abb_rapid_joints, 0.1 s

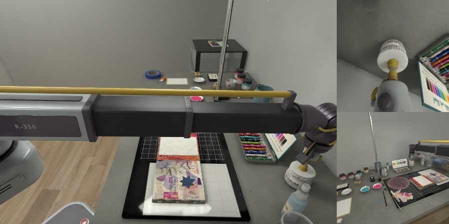R joints 51 87 208 246 0 -87 -50, 634 -727 63, 0 0 -100, 2 100 0, 0. Torso joints 560. Camera 55 -644 553, 66 51 -55, 61 -80 -1
MoveAbsJ [51.2,87.3,207.8,245.5,-0.2,-87.2,-50.1], vmax, fine, tool0;
g_MoveTo 0.0;
Set_torso [559.8];

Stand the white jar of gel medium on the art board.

MoveAbsJ [51.2,88.6,204.7,242.2,-0.2,-88.4,-50.1], vmax, fine, tool0;
